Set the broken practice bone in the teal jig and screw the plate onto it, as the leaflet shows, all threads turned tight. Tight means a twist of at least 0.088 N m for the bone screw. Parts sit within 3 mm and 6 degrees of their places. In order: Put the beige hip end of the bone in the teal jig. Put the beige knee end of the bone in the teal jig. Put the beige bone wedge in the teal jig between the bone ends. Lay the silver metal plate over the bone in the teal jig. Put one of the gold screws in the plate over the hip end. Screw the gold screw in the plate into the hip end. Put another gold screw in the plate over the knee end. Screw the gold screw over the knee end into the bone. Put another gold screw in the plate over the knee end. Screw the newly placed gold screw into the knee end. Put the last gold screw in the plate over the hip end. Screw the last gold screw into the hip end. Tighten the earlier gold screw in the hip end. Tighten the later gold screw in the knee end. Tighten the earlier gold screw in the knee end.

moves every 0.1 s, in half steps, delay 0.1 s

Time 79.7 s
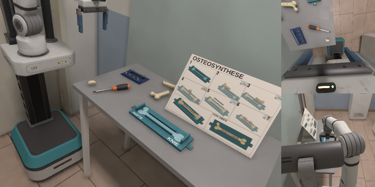C534 R454574471500600500426500433110e373490509

hold
B500500498
B501500491
B501500481
R500500498 B502500468
B503500456
R498500498 B503500443
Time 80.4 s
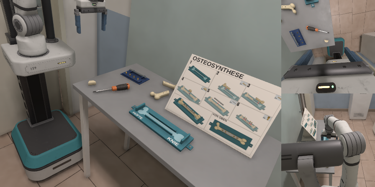C534 R452574466500600500424500435110e373490508

B503499432
B504499422
B505498413
B505498403
R500500498 B505498395
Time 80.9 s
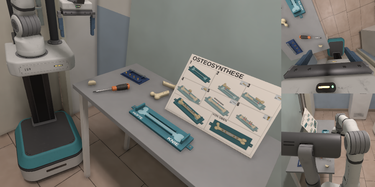C534 R441574446500600500413500451110e371490502

B507496391
R496500496500502500500 B507495386
B505497383
B505494383
B507490388
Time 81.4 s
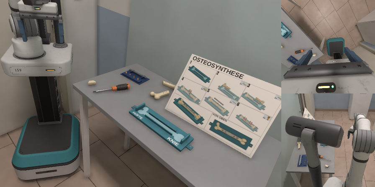C534 R414574418500600499402500483110e364490492

B505493390
B503492389
B507486402
B506487412
B503490417
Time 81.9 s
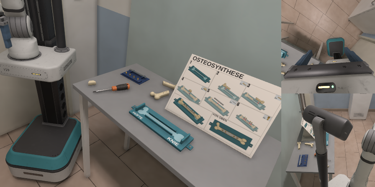C534 R381574400501600500401501511110e357490487

R515498509 B504486426
B505483437
R492502495 B502485443
B501484450
R504500500500498500500 B501481466
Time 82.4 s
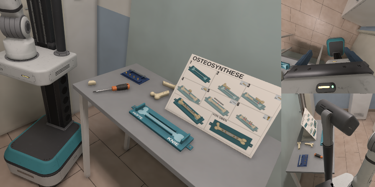C534 R358574395500600500405500533110e352490484

B499481472
B498481478
R504498502 B499480489
B500480498
B503480507
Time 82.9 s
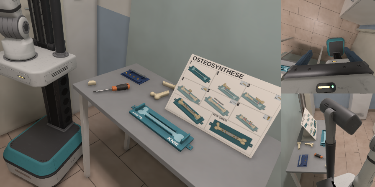C534 R350574393500600500407500538110e349490482

R504500500 B507480516
B511480529
B515481542
R502500498 B519482556
B522483567
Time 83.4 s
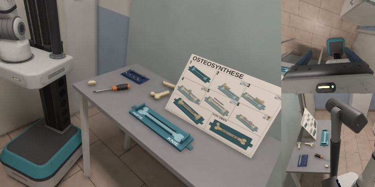C534 R348574386500600500407500537110e347490477

R502500500 B525484577
B529486585
R502500500 B533487592
B537490600
B540491605
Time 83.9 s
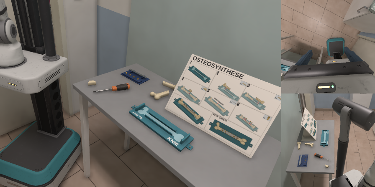C534 R361574371500600500403500523110e346490459

R500500500500498500500 B543494610
B546497616
R504500498 B549499621
B551501625
B554505627
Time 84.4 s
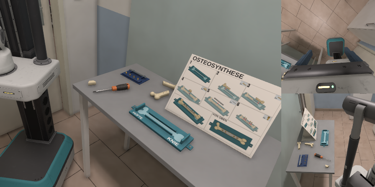C534 R380574356500600500400500503110e348490442

B558508627
B558509624
B558510623
B562515617
B563516603
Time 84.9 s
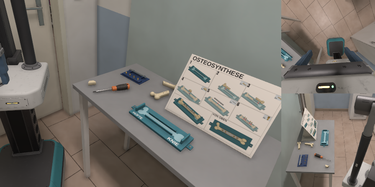C534 R423573346501600499406501466110e363490411

B557509589
B558513589
B560518575
B556514569
R488498499 B554512568
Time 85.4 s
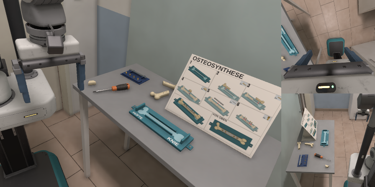C534 R461575345499600500420499440110e380490393

B554516563
B551517567
B547514568
B548518564
B548522558
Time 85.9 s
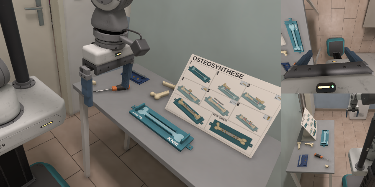C534 R488573349501600500437501422110e402490376

R516508503500502502500 B544519559
B542520559
B543524549
B540523547
B537522544
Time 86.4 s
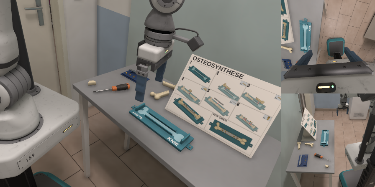C534 R519575363500600500457500410110e428490366

B535524538
R502500500 B533525531
B529524529
R494496497 B526525524
B523526517
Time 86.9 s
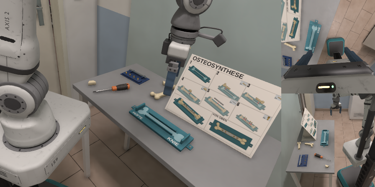C534 R531574372500600500470500405110e442490364

B519526512
B515526507
B511527500
R500500500 B507527492
hold
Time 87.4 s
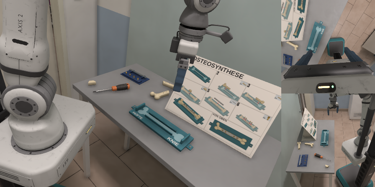C534 R536574376500600500475500403110e448490363

hold
hold
R500500500
hold
hold
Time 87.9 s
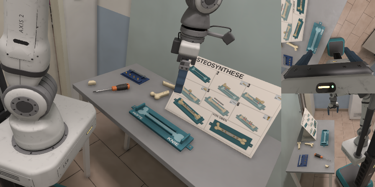C534 R536574375500600500474500404110e448490363

hold
R499506516500496500460 B500500500
R495514534500492500460
R490528565500484500460
R490540589500478500460
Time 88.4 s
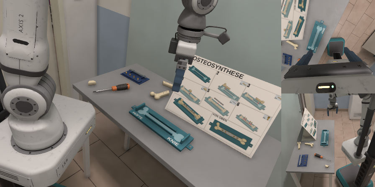C534 R535577382500600500480500402099e448490365

R490550610500474500460
R486552617500474500460
R484552619502472500462
R487552619502472500500
R487554619502472500500
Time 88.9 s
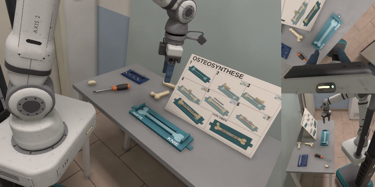C534 R532589409500600500501500400058e454492371

R489556620500472500500
R496560616502470500500
R504564615502470500500
R512570610502470500500
R521578604502470500500
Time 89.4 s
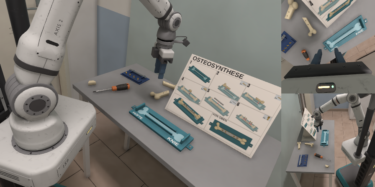C534 R530605439500600500527500404043e466499387

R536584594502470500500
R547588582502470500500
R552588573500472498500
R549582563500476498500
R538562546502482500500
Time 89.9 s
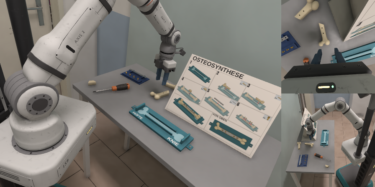C534 R541629463500600499553499415043e485519410

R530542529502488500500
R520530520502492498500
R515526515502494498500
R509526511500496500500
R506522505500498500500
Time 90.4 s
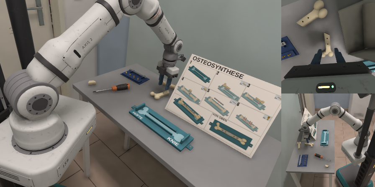C534 R545637469500600500559500419043e489527415

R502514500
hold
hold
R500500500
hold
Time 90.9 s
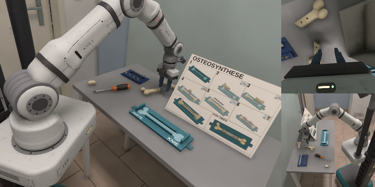C534 R546640469500600500560500420043e491529416

hold
R487492507500504500500
R471486513500512500500
R450488524500520500500
R441496531500524500500
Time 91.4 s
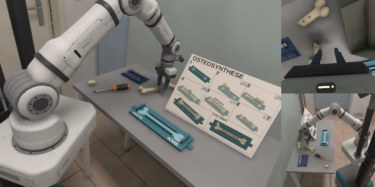C534 R542638471500600500555500416043e489527416

R456508524500518500500
R479516512500508500500
hold
hold
hold
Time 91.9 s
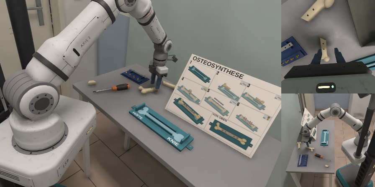C534 R534640475500600500546500411043e485526419

R500500500
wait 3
R496490502500502500500
R492484505
R479486510500504500500
R471496515500506500500
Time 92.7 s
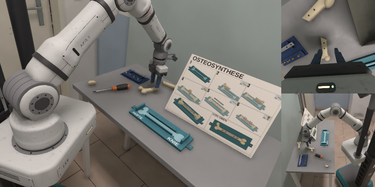C534 R533639475500600500545500411043e484525419

R479508512500506500500
R492514505
R500512500
hold
hold
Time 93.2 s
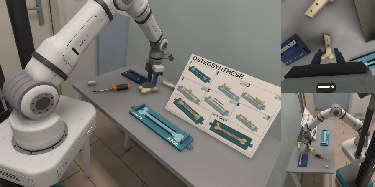C534 R529640477500600500542500409043e482525420

hold
hold
R500512500
R498526500
R498536498
R498538498
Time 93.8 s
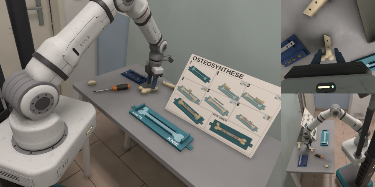C534 R529645477500600500542500409043e483528421

R500532500
R500522500
R500510500
hold
hold
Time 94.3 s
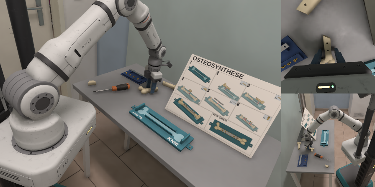C534 R529650477500600500542500409043e485530423

R500498500500500500460
R500500500500500500460
R500500500500500500460
R500500500500500500467
hold
hold
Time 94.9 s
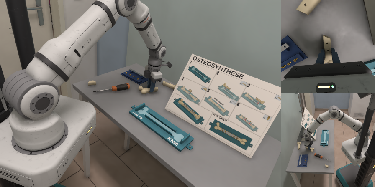C534 R529650477500600500542500409022e485530423

hold
hold
R500484500
R500466496500502500500
R498442478500512500500
R496430453500528500500
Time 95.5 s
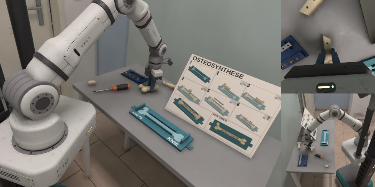C534 R529643475500600500539500408021e483526420

R495442421500550500500
R493466393500566500500
R493486379498574500500
R491494377498576500500
R490500381498574500500
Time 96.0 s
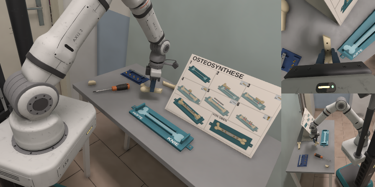C534 R528635452500600500489500401021e480514407

R492502387500570500500
R494502409500556500500
R496502431500542500500
R498502454498530500500
R499504464498522500500
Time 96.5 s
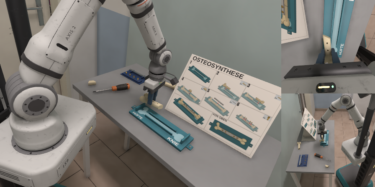C534 R527636427500600500439501420021e478506392

R497506470500518500500
R498510474500516500500
R499516484500512500500
R499520494
R500514498
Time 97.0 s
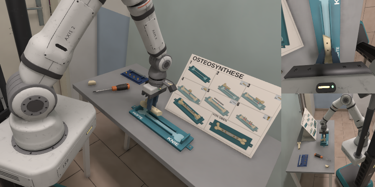C534 R527638421500600500430500428021e479506390

hold
hold
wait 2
R498500500
R498504500
R496506500
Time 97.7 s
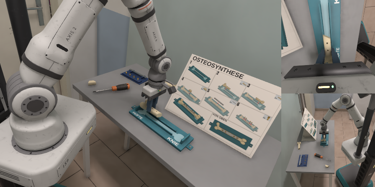C534 R527640421500600500430500428021e480507391

R498508500
R498508500
R500510500
R500512500
R500512500
